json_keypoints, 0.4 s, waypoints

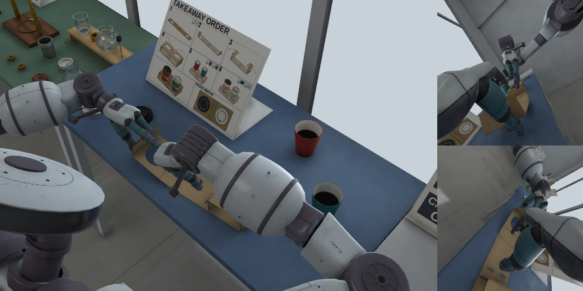R 581 71 87, 33 -6 -94, 2 100 -6, 53, tips 21 8 153, 21 108 155, 9 54 93. L 604 225 75, 2 -70 -71, 0 71 -70, 82, tips 21 12 152, 21 -126 154, 8 -54 93. Base. Camera 9 -501 1067, 54 42 -73, 62 -79 0
{"right": {"points": [541.2, 78.7, 200.1, 580.3, 35.0, 89.3, 582.0, 107.4, 85.1], "thumb": [21.3, 7.9, 153.2], "index": [21.3, 107.6, 154.8], "middle": [8.6, 54.2, 92.6]}, "left": {"points": [602.0, 309.4, 160.8, 604.2, 261.4, 39.6, 604.1, 189.0, 110.9], "thumb": [21.4, 12.2, 152.3], "index": [21.4, -125.7, 154.0], "middle": [8.4, -54.1, 93.1]}, "base": [0.0, 0.0, 0.000]}

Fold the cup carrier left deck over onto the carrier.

{"right": {"points": [529.7, 99.3, 141.7, 578.4, 49.9, 37.3, 581.1, 122.1, 29.7], "thumb": [21.4, 7.4, 153.4], "index": [21.9, 107.9, 154.7]}, "left": {"points": [601.9, 303.3, 165.3, 604.2, 257.7, 43.4, 604.0, 184.1, 112.9], "thumb": [21.0, 11.6, 152.5], "index": [21.3, -127.6, 153.7], "middle": [8.4, -53.4, 93.3]}, "base": [0.0, 0.1, 0.000]}
